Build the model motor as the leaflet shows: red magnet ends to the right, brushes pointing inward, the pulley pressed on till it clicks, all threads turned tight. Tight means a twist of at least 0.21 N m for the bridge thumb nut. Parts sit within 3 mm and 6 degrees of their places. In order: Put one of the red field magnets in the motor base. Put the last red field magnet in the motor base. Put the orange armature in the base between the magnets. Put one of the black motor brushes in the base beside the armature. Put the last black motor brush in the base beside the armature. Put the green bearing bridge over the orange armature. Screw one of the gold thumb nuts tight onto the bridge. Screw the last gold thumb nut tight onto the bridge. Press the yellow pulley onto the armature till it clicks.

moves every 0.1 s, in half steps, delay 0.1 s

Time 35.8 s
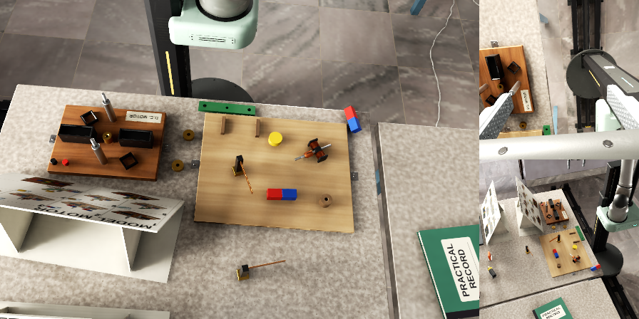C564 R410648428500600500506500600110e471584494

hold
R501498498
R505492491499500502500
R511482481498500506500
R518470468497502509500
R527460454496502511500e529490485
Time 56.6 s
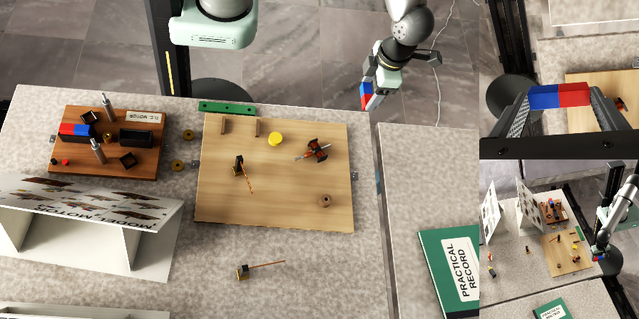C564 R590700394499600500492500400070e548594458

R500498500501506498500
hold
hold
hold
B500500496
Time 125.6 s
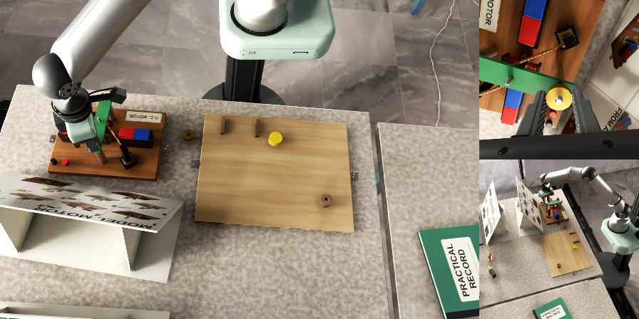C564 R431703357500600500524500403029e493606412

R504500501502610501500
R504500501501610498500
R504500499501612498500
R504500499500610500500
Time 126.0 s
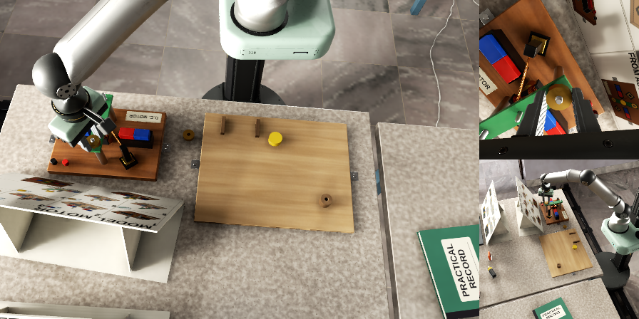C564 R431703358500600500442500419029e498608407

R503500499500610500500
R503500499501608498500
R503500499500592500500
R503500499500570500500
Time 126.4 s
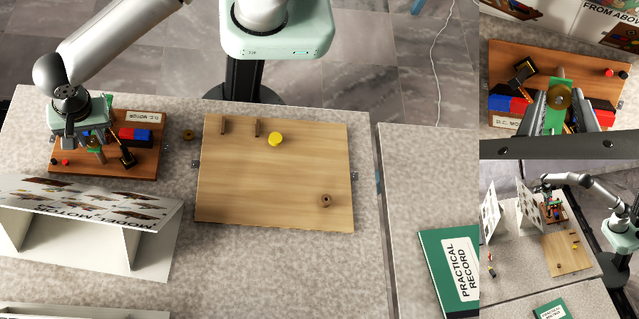C564 R431703358500600500401500489029e503611402

R501500498500540500500
hold
R501500498
hold
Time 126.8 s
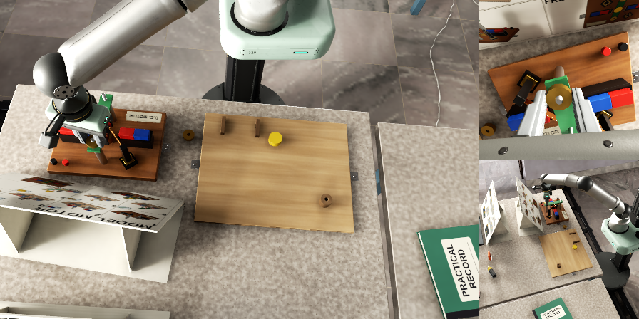C564 R431703358500600500403500524029e505612400

R501500498500498500511
hold
hold
hold
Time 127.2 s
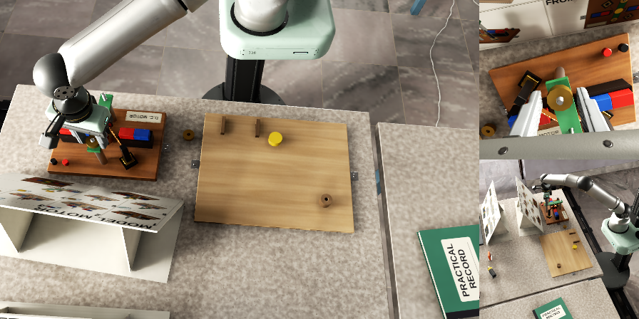C564 R431703357500600500403500523040e505612400

R500500500500496500500
R500500500500472500500
R499500502500442500500
R499500502501416498500
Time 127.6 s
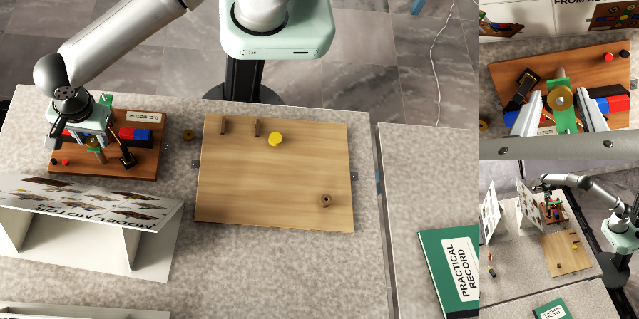C564 R431703357500600500400500508040e504612400

R500500500500398500500
R500500500500390500500
R502500501500388500500
R499500497500390500500
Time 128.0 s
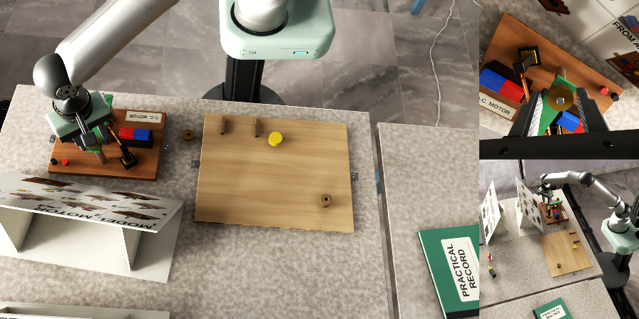C564 R431703358500600500424500435040e500609405

R500500500500390500500
R500500500501388498500
R500498500501388498500
R500500500498390499500
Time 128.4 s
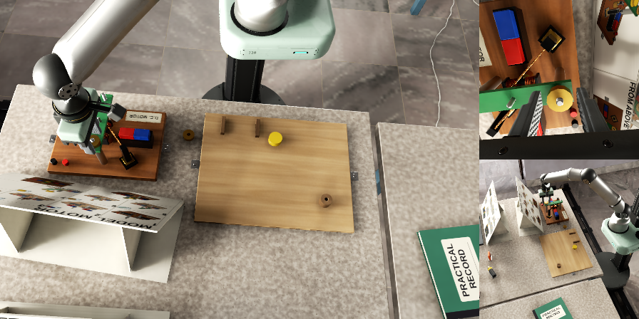C564 R431703358500600501500501400040e495607410

R500500500498390499500
R500500500500388500500
R500500500500388500500
R499500502500390500500
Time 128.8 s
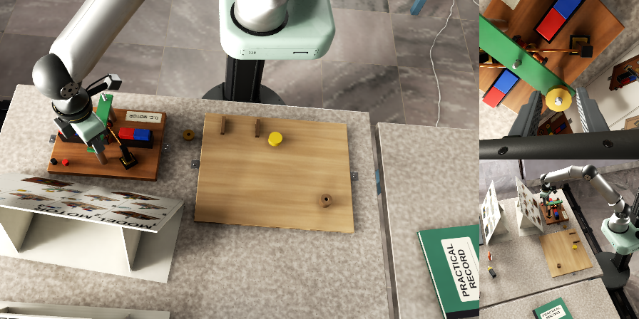C564 R431703357500600500576500434040e490605415

R500500500500390500500
R501500498500388500500
R500500500500388500500
R500500500500390500500
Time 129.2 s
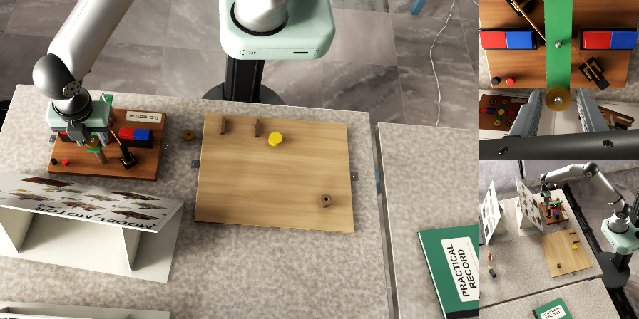C564 R431703358500600500599500514040e485605419

R500500500500390500500
R500500500500390500500
R500500500500388500500
R500500500500388500500
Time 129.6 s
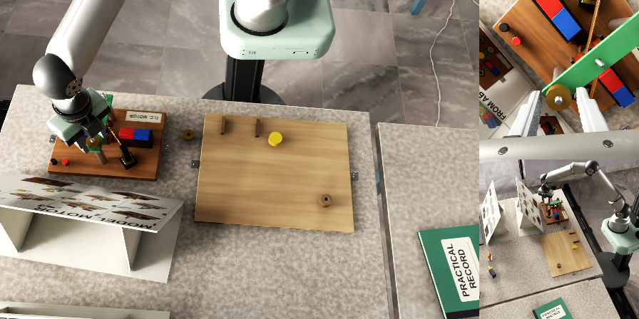C564 R431703357500600500554500584040e480605423

R500500500501392498500
R500502500501408498500
R500500500498430499460
R502500501498462499500
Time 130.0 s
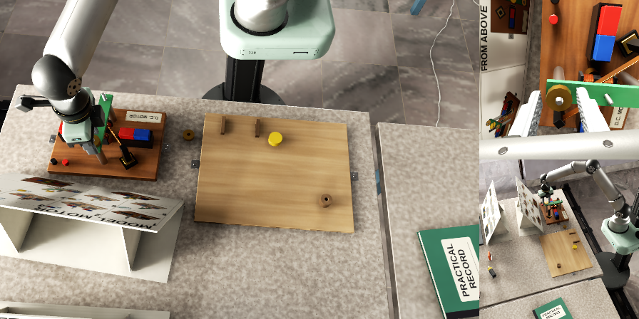C564 R431703358500600501482499598039e475606427

R500500500500488500500
hold
hold
hold
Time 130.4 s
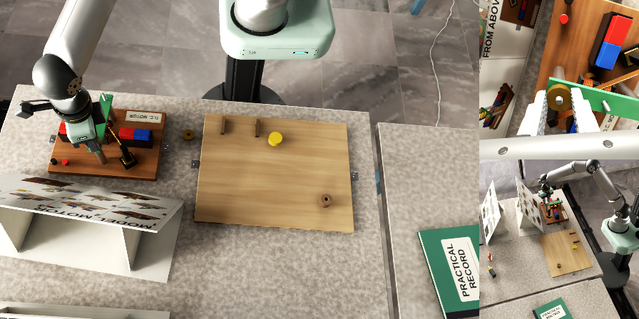C564 R431703358500600500471500596027e473606428

R500500500500530500500
R500500500500562500500
R500500500500586500500
R500500500500602500500
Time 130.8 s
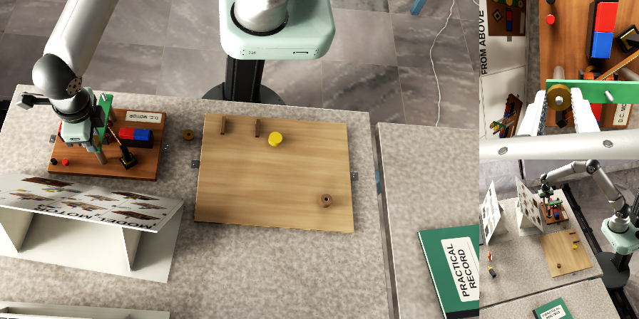C564 R431703357500600500503500600027e475606427

R500500500500608500500
R500500500502610501500
R499500502502612501500
R501500503500612500500
